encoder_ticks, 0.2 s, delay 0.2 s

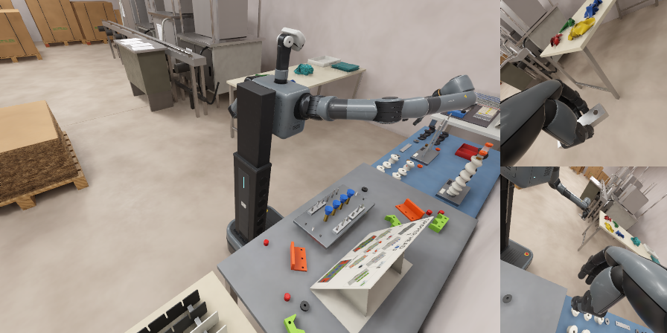R joints 62 106 -67 67 -36 99 81, 450 -500 410, 0 1 -100, 17 98 1, 33, tips 17 22 124, 26 71 125, 6 71 124, -13 40 67. L joints -6 39 3 97 8 -74 62, 485 553 57, -1 -1 -100, -54 -84 1, 18, tips 17 -30 123, 25 -65 124, 6 -65 124, -14 -42 57. Torso joints 731. Base. Camera -801 -810 898, 51 61 -61, 78 -63 2
2757,3252,1291,2805,1638,3179,2974,33,17,22,124,26,71,125,6,71,124,-13,40,67,1985,2497,2084,3157,2141,1211,2753,18,17,-30,123,25,-65,124,6,-65,124,-14,-42,57,731,0,0,2048

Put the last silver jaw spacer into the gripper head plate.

2755,3258,1290,2810,1642,3178,2972,33,17,22,124,25,72,125,6,72,124,-13,40,67,1981,2497,2086,3162,2141,1210,2753,3,21,-58,112,24,-51,120,6,-52,118,-13,-42,57,731,-66,0,2047
